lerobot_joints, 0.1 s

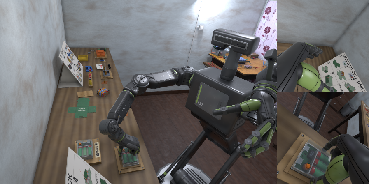R joints 91 12 -114 48 -44 95 50, 503 -103 38, 1 1 -100, -94 35 -1, 50, tips 16 2 125, 15 88 126, 6 45 62, -10 43 56, -22 42 51. L joints 131 60 -83 121 67 -97 144, 475 261 474, 79 -39 -48, -39 -91 10, 96, tips 15 12 123, 21 -106 124, 4 -106 125, -13 -107 122, -28 -104 102. Torso joints 383. Base. Camera 871 390 755, -53 -68 -51, -81 57 8
{"right_j1.pos": 90.5, "right_j2.pos": 12.0, "right_j3.pos": -114.1, "right_j4.pos": 47.7, "right_j5.pos": -43.5, "right_j6.pos": 95.0, "right_j7.pos": 50.1, "right_grip.pos": 52, "right_thumb_x.pos": 15.6, "right_thumb_y.pos": 1.6, "right_thumb_z.pos": 124.9, "right_index_x.pos": 15.5, "right_index_y.pos": 87.7, "right_index_z.pos": 125.6, "right_middle_x.pos": 6.5, "right_middle_y.pos": 45.0, "right_middle_z.pos": 62.3, "right_ring_x.pos": -10.4, "right_ring_y.pos": 43.0, "right_ring_z.pos": 55.5, "right_little_x.pos": -22.3, "right_little_y.pos": 42.3, "right_little_z.pos": 50.6, "left_j1.pos": 130.6, "left_j2.pos": 60.3, "left_j3.pos": -82.8, "left_j4.pos": 120.7, "left_j5.pos": 67.3, "left_j6.pos": -97.1, "left_j7.pos": 143.8, "left_grip.pos": 100, "left_thumb_x.pos": 15.0, "left_thumb_y.pos": 12.0, "left_thumb_z.pos": 123.1, "left_index_x.pos": 21.1, "left_index_y.pos": -105.7, "left_index_z.pos": 124.2, "left_middle_x.pos": 4.0, "left_middle_y.pos": -106.2, "left_middle_z.pos": 125.3, "left_ring_x.pos": -12.6, "left_ring_y.pos": -106.9, "left_ring_z.pos": 121.6, "left_little_x.pos": -28.2, "left_little_y.pos": -104.4, "left_little_z.pos": 102.2, "t1.pos": 383.2, "forward.pos": 0.0, "left.pos": 0.0, "turn_left.pos": 0.0}

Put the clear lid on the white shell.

{"right_j1.pos": 90.4, "right_j2.pos": 11.9, "right_j3.pos": -114.1, "right_j4.pos": 47.2, "right_j5.pos": -43.5, "right_j6.pos": 95.2, "right_j7.pos": 49.9, "right_grip.pos": 53, "right_thumb_x.pos": 15.6, "right_thumb_y.pos": -0.4, "right_thumb_z.pos": 124.9, "right_index_x.pos": 15.5, "right_index_y.pos": 89.7, "right_index_z.pos": 125.6, "right_middle_x.pos": 6.5, "right_middle_y.pos": 45.0, "right_middle_z.pos": 62.2, "right_ring_x.pos": -10.6, "right_ring_y.pos": 43.2, "right_ring_z.pos": 55.4, "right_little_x.pos": -21.9, "right_little_y.pos": 42.3, "right_little_z.pos": 50.5, "left_j1.pos": 130.6, "left_j2.pos": 60.3, "left_j3.pos": -82.8, "left_j4.pos": 120.7, "left_j5.pos": 67.3, "left_j6.pos": -97.1, "left_j7.pos": 143.8, "left_grip.pos": 100, "left_thumb_x.pos": 15.0, "left_thumb_y.pos": 12.0, "left_thumb_z.pos": 123.1, "left_index_x.pos": 21.1, "left_index_y.pos": -105.7, "left_index_z.pos": 124.2, "left_middle_x.pos": 4.0, "left_middle_y.pos": -106.2, "left_middle_z.pos": 125.3, "left_ring_x.pos": -12.6, "left_ring_y.pos": -106.9, "left_ring_z.pos": 121.6, "left_little_x.pos": -28.2, "left_little_y.pos": -104.4, "left_little_z.pos": 102.2, "t1.pos": 383.2, "forward.pos": 0.1, "left.pos": 0.1, "turn_left.pos": 0.0}
